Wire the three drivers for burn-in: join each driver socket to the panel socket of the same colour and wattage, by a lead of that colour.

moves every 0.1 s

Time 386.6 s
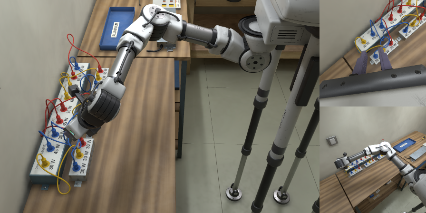C543 R430688427445575535553499585028e493636491

done
